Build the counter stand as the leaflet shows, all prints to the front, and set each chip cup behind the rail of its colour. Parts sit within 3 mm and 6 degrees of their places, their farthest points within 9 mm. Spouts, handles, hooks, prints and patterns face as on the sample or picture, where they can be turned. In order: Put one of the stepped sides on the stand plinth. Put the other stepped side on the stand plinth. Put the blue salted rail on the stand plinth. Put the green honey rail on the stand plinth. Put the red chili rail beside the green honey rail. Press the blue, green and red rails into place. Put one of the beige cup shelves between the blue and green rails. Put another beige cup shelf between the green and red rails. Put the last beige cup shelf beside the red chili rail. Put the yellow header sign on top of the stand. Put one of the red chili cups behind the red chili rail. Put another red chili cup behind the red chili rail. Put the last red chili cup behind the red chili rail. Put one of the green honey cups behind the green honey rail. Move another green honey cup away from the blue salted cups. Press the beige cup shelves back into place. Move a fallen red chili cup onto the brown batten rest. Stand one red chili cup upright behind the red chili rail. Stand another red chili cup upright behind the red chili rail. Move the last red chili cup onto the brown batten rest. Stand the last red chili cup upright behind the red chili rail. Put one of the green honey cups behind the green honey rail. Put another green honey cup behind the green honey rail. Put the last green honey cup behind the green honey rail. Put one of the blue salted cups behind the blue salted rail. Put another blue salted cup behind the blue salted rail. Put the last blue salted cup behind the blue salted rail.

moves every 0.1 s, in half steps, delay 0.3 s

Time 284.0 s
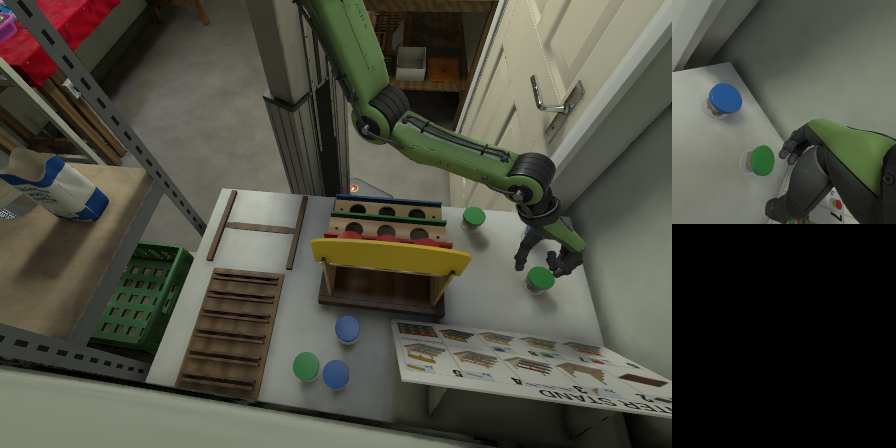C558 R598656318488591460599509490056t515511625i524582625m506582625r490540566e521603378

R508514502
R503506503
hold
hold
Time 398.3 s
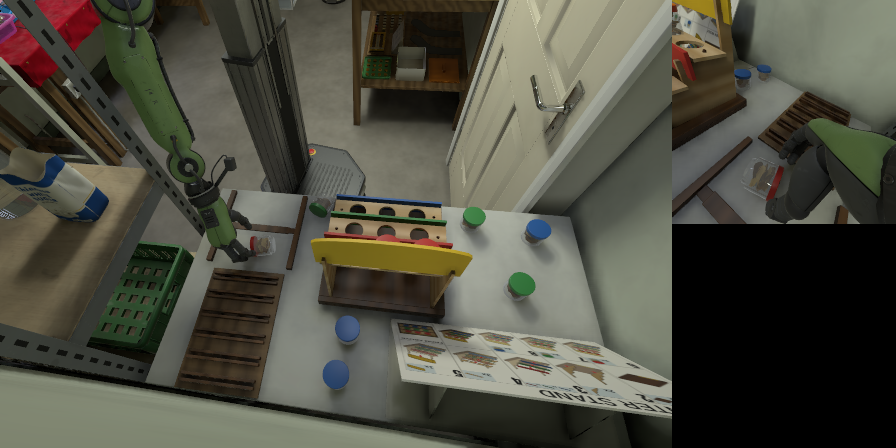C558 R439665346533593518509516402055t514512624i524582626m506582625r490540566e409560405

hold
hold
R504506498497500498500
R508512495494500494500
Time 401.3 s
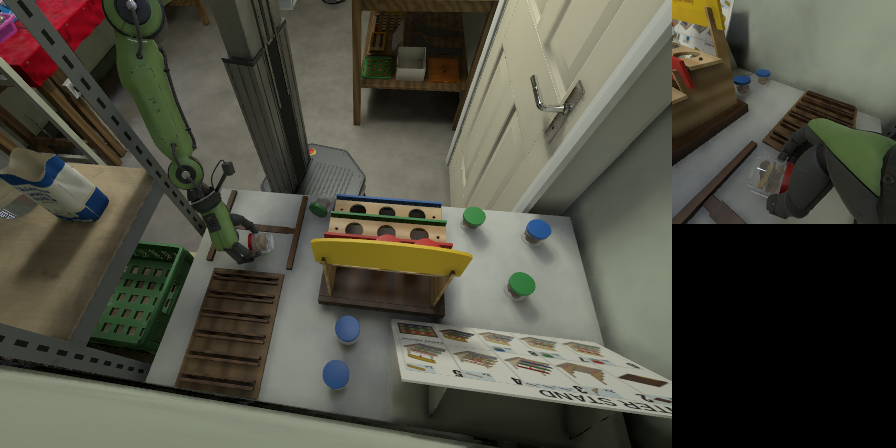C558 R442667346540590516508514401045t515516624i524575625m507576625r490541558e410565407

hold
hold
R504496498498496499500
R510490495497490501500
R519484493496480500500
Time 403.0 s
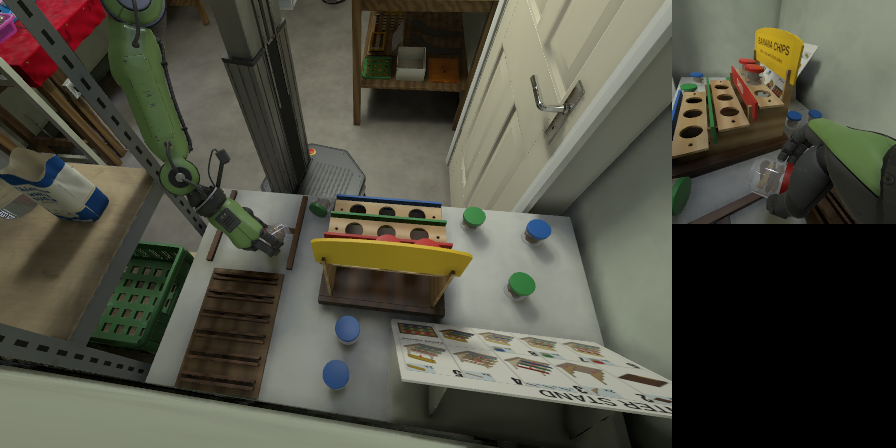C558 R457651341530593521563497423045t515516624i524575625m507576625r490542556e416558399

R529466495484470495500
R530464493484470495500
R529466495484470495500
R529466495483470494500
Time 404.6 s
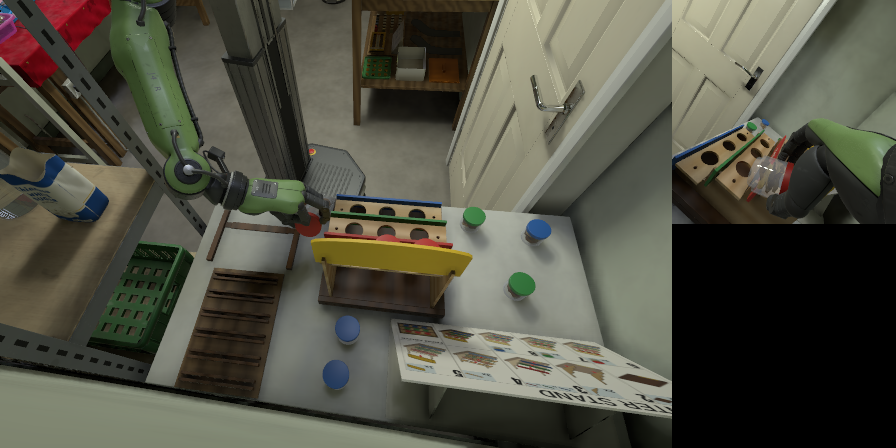C558 R482626335536593492593464505045t515516624i524575625m507576625r490542556e426551391

R527494496470486495500
R525496495467486495500
R525500495467486495500
R523504494467488495500
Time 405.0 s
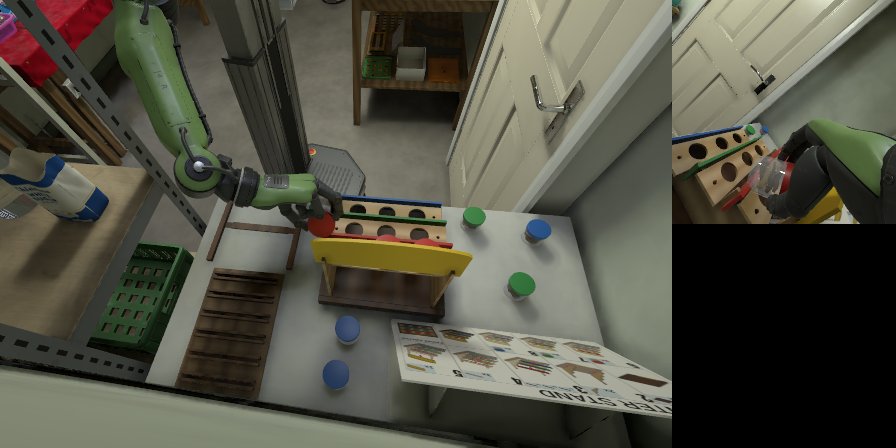C558 R488624333542588478590463524045t515516624i524575625m507576625r490542556e427551391

R523508494467490495500
R520510491467492495500
R519510493467492495500
R516514494466494497500
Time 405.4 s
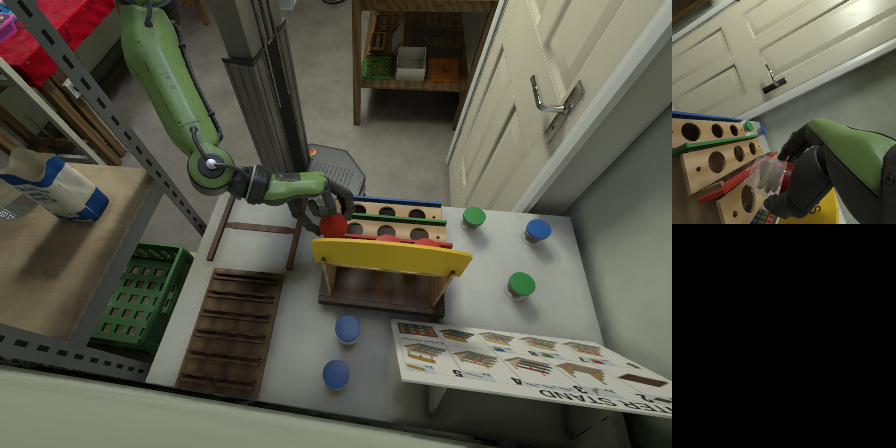C558 R493624331547579461586469540045t515516624i524575625m507576625r490542556e427553392

R514514493467494500500
R510516495469494499500
R510514495471496500500
R508514495473498502500
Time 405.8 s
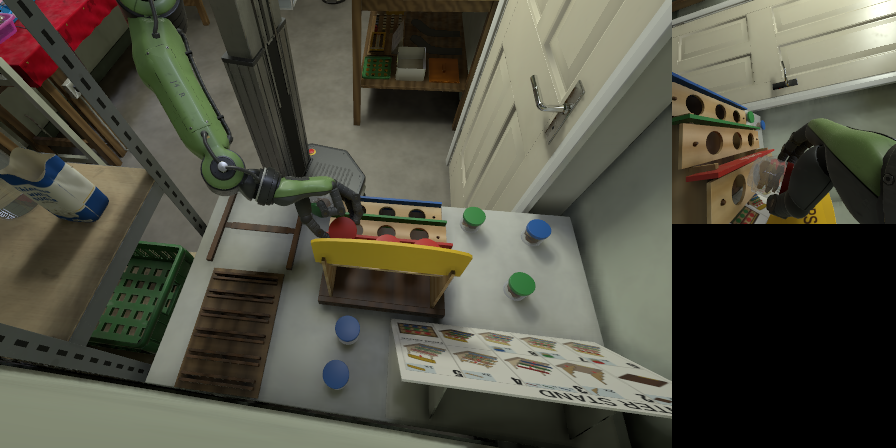C558 R497626329550567446583478551045t515516624i524575625m507576625r490542556e426558394

R505512496473498502500
R502514497476496501500
R502514497477496502500
R502510497482498502500t500512498i500495499m499494498r500501499
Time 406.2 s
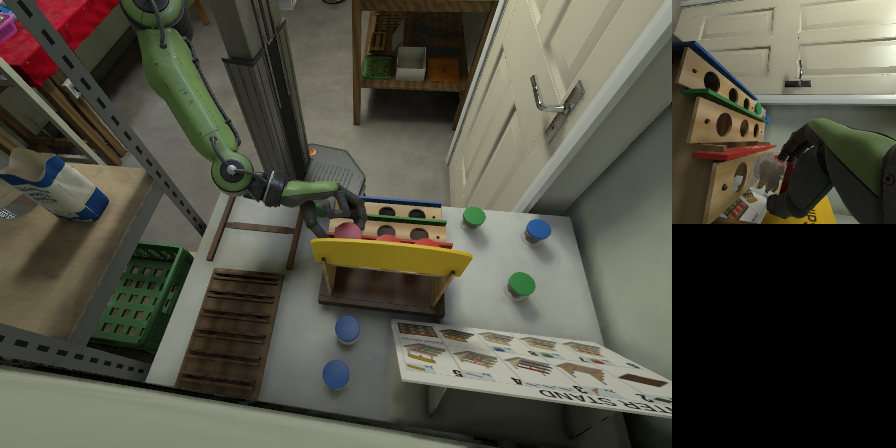C558 R499629327552555435582490556045t515516624i524575625m507576625r490542556e426562396

R503508499487500501500
R502504501493500500500
R501500503
hold
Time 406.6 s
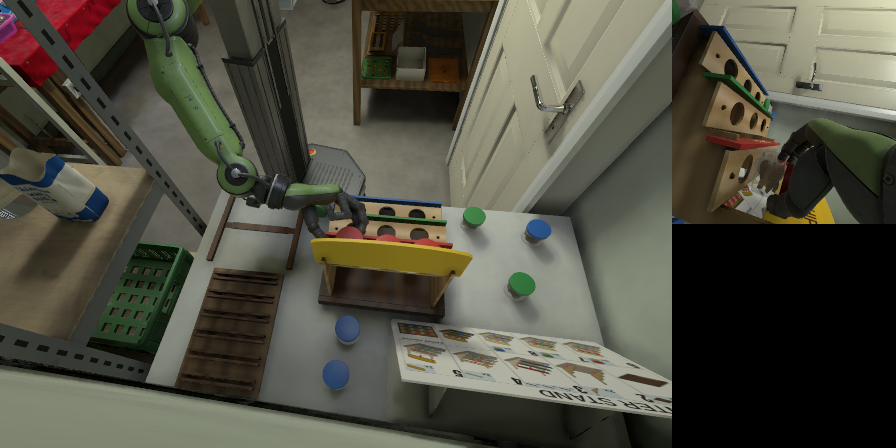C558 R499631326552547429581498559045t515516624i524575625m506576625r490543556e426566397

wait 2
R499506502499502502500
R501514503497506501500
R500518504496506500500
R500516504496504500500
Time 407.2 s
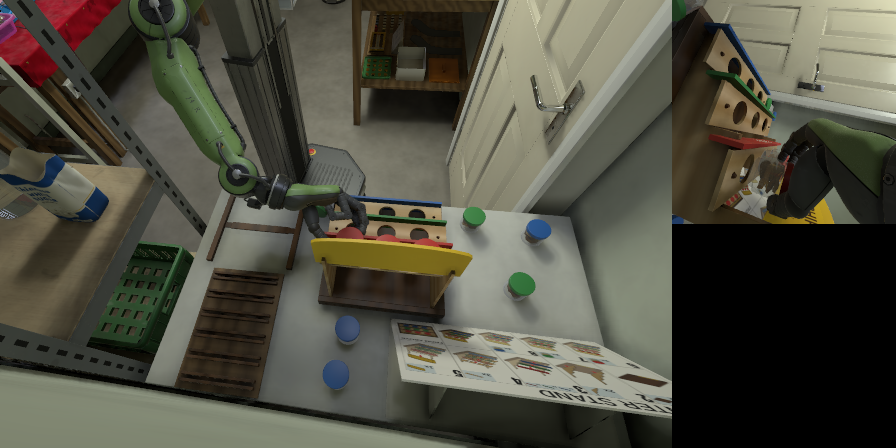C558 R499631326553546429581499559045t515516624i524575625m506576625r490543555e426566397

R498514503496502500500
R499514502497502498500
R500508500
hold
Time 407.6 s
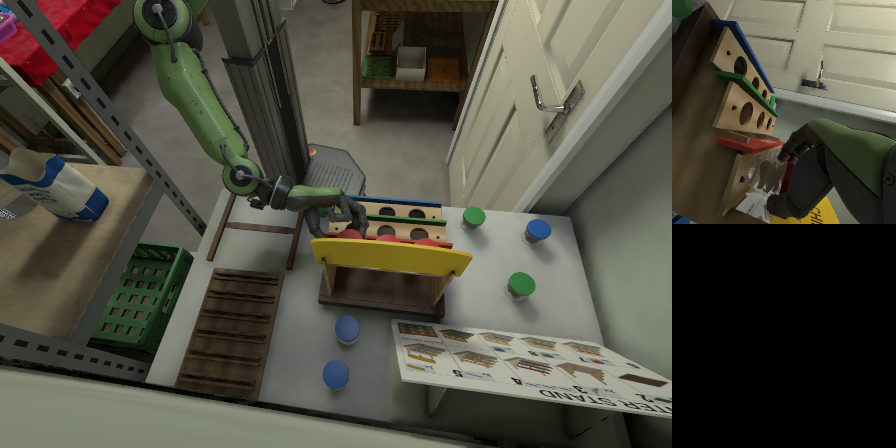C558 R499634327550544426583501556045t515516624i524576625m506576625r490543555e426569399

hold
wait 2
Rt500506499i500497500m500497499
Rt501500500i500500501m500499500
Rt500499500i500502500m500501500
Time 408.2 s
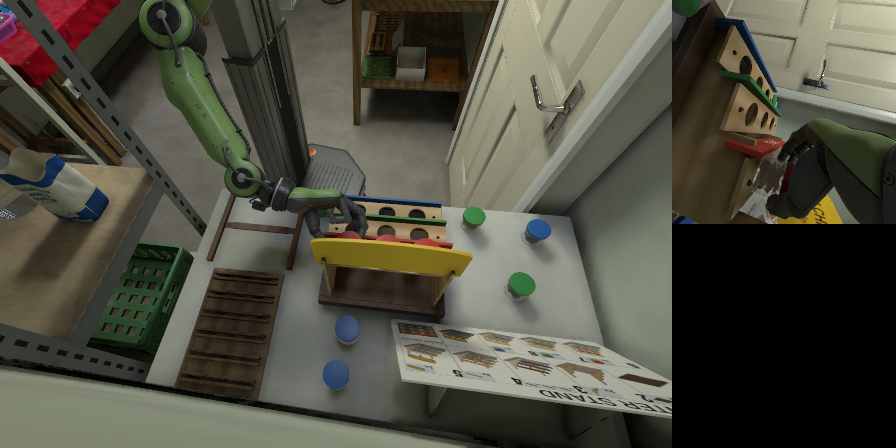C558 R499636327550543425583501555045t515516624i524576625m506576625r490543555e427571400

Rt500498500i500503500m500503500
Rt500497500i500504499m500504500
Rt500496500m500504500
Rt500497500i500503500r500498504
Rt500499500r500499505
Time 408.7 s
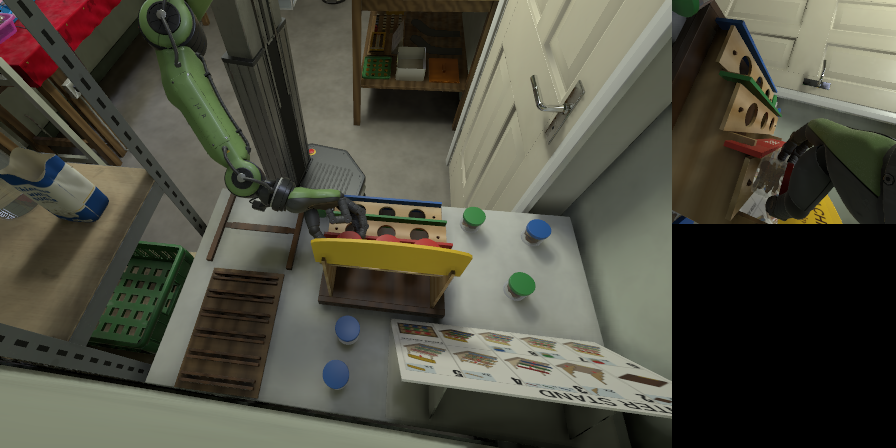C558 R499636327550543425583501555050t515514624i524578625m506579625r490543555e427571400

R499498502502498501500r500499505
R497492505503496502500r500499506
R496486507508492503500r500499505
R493480510511490502500r500499504
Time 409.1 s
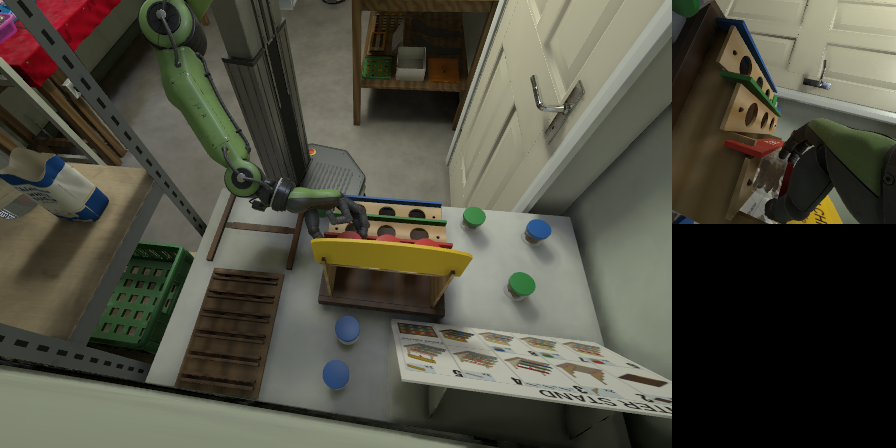C558 R499636327550543425583501555056t515511624i524582625m506582625r490542559e427570400

R490478512512488500500
R488478511513488499500
R487482513516490498500
R490484512517492499500
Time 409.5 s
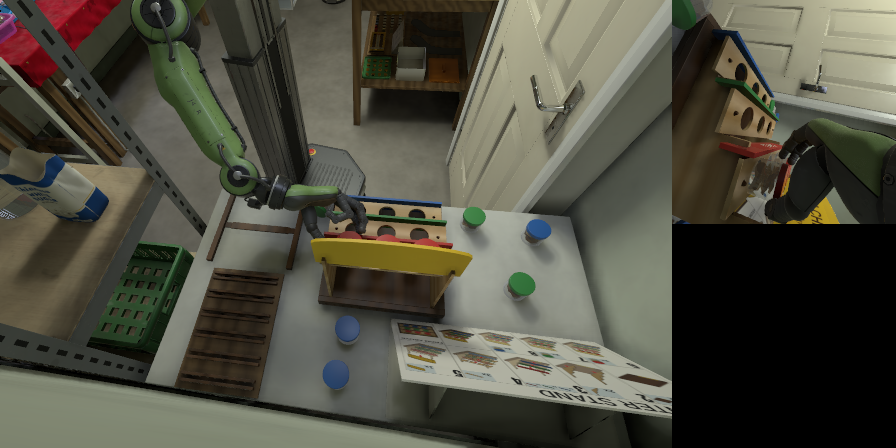C558 R498633329553548430580499560056t515511624i524582625m506582625r490540565e425565397

R487492513521496501500
R485498516526500505500
R478508524531502508500
R473514530534504510500
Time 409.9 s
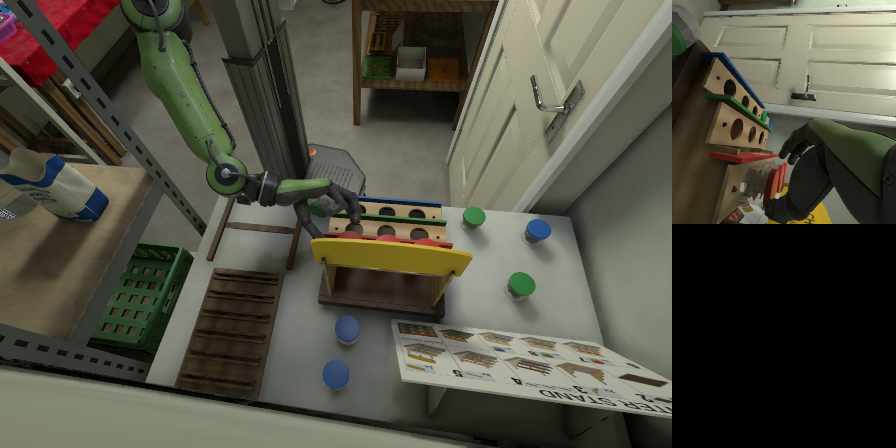C558 R495630332558555440576491565056t515511624i524582625m506582625r490540566e425561396

R472518536538506511500
R473522542538506511500
R473526545537508509500
R475530546536510511500
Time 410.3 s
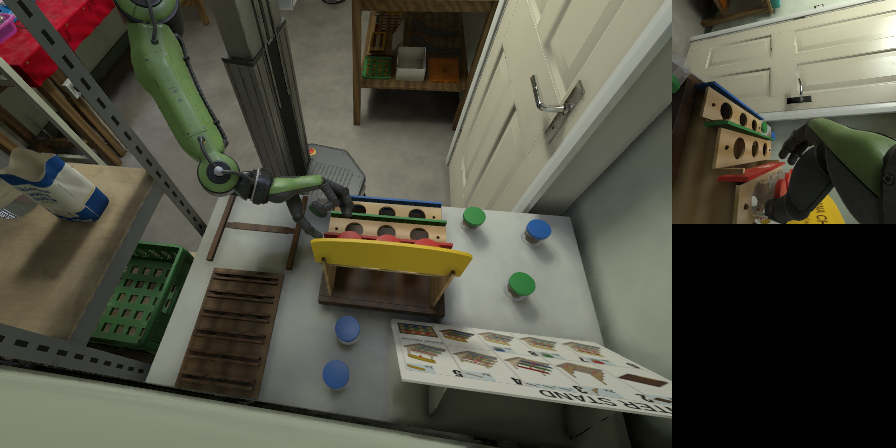C558 R490632337553570453578481560056t515511624i524582625m506582625r490540566e423557395

R477532550537512509500
R480532549537514509500
R482532550535518508500
R485534550532520509500
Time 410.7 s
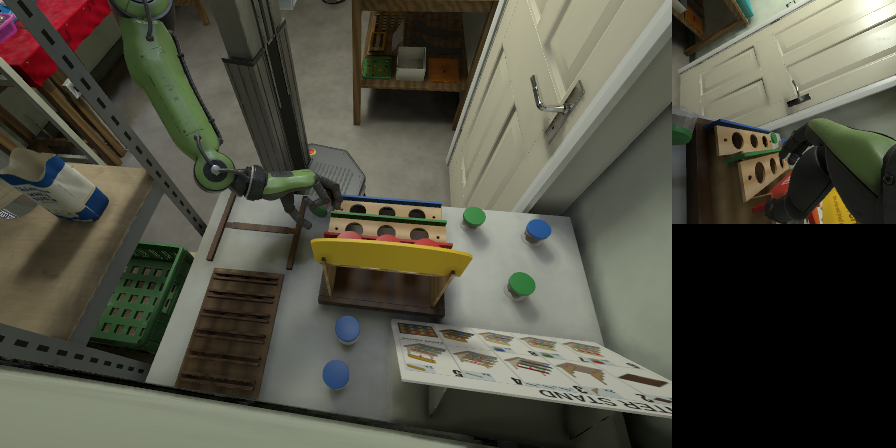C558 R484639347545584470584473548056t515511624i524582625m506582625r490540566e421556396

R486534548531522508500
R486534543531524508500
R489536538529526507500
R493536533526528507500
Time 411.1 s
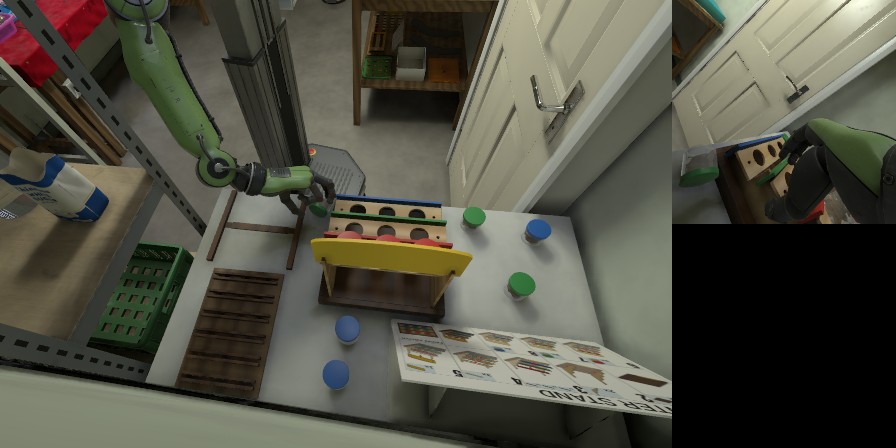C558 R481646358537592486590468529056t515511624i524582625m506582625r490540566e418558398

R495536530525530506500
R497534527522532507500
R496534524520534506500
R499534521518534505500
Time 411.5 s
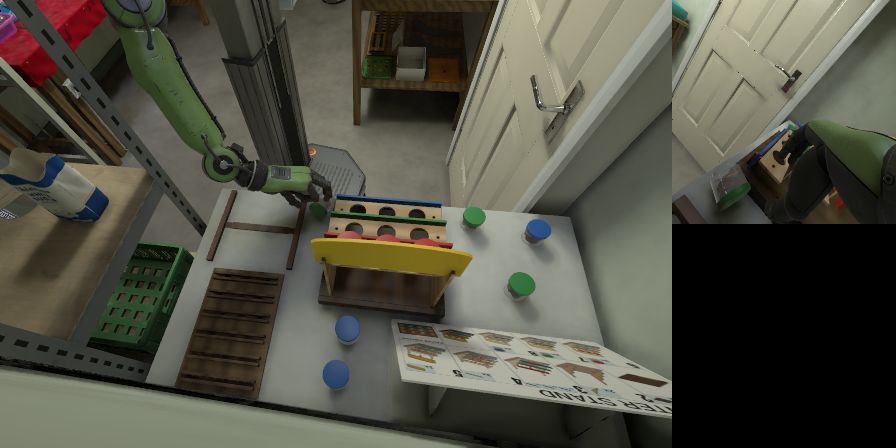C558 R478654366531595499595470504056t515511624i524582625m506582625r490540566e414561402

R501532517516532505500
R504526512514530504500
R503520507512526503500
R502516504508518503500
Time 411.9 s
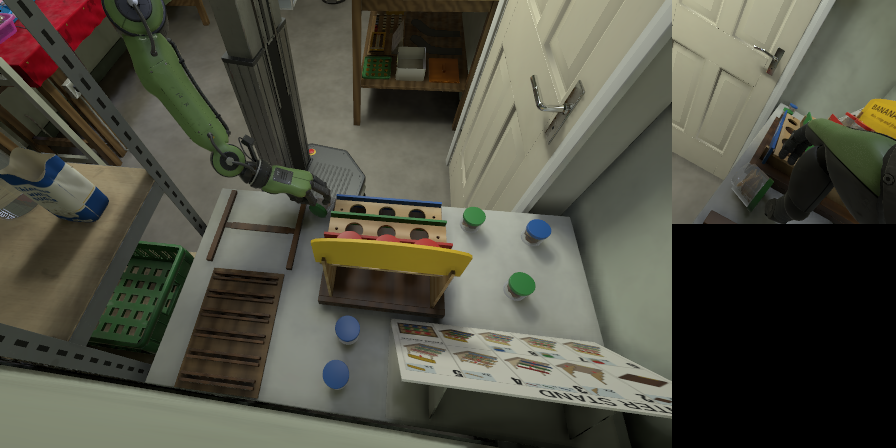C558 R478661371527596506594475477056t515511624i524582625m506582625r490540566e411566406

R502510504503510502500
hold
R500500500
R500498500500500500500
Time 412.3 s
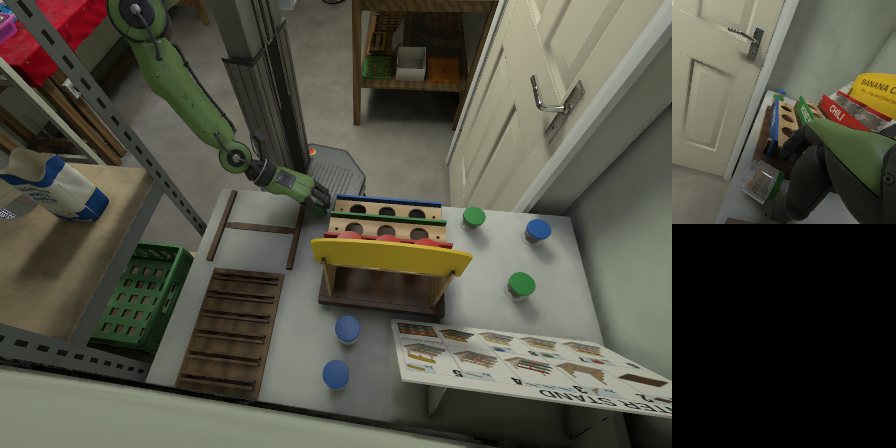C558 R478665373526596509589479460056t515511624i524582625m506582625r490540566e411569409

hold
R500500500
hold
R502504501498502499500
R503510502498504496500
R505518503496506495500
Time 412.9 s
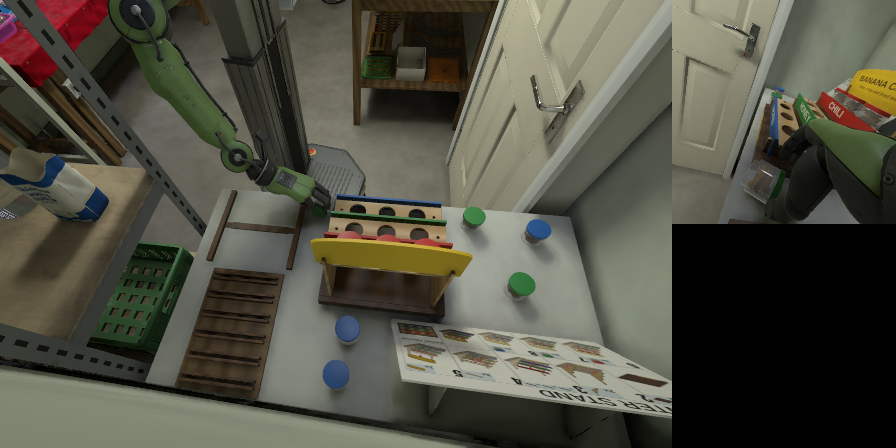C558 R478665373526596509589479459056t515511624i524582625m506582625r490540566e411569409

R508526505493508496500
R509528504492508497500
R508524503493506496500
R504516500
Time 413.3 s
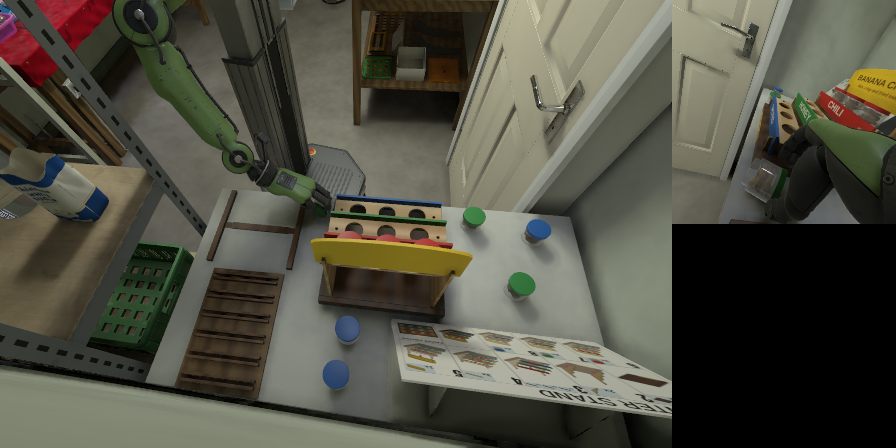C558 R479668373529596506587477457056t515511624i524582625m506582625r490540566e411574412

hold
hold
hold
Rt500505500i500495500m500495500
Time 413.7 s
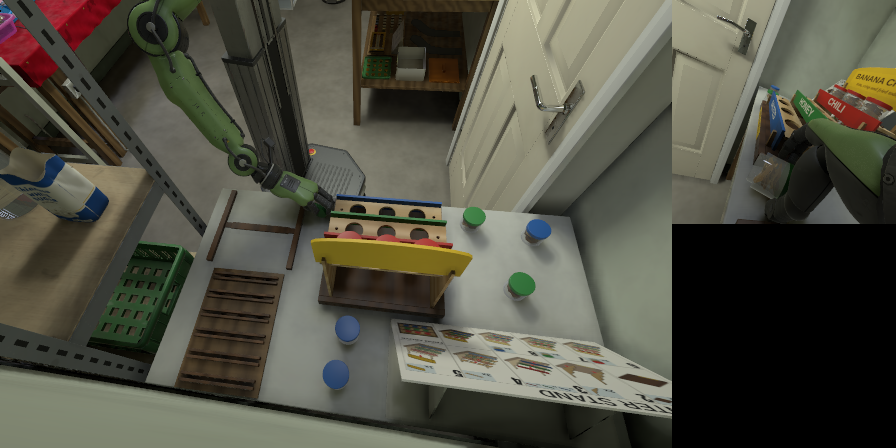C558 R480673373531595502585473455056t515511624i524582625m506582625r490540566e412579416

hold
Rt500505500i500495500m500495500
Rt500504500i500495500m500495500
Rt499500500i499500500m501500500
Rt500505500i499499500m500499500
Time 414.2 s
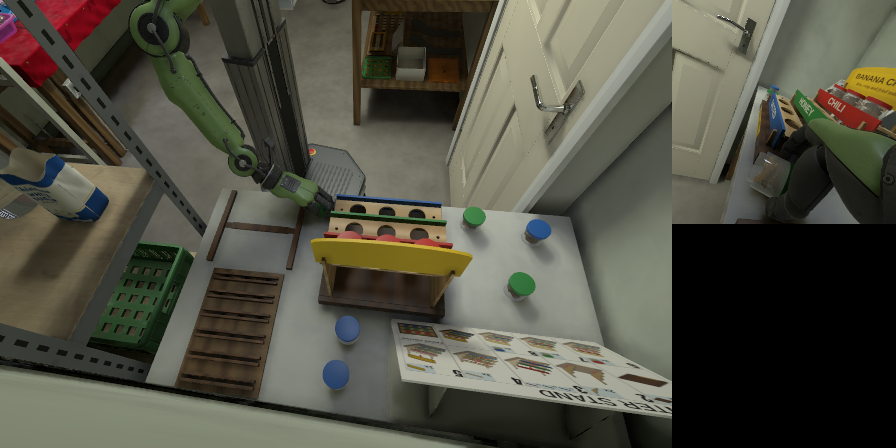C558 R480673373531595502585473455048t515515624i524578625m506578625r490540566e412579416

Rt500510499i499497500m500497499r500500497
Rt501512498i500495499m500495498
R500496500i500494499m500494498r500500497
R500488500502498501500t501511499i500493499m500493499r500500497
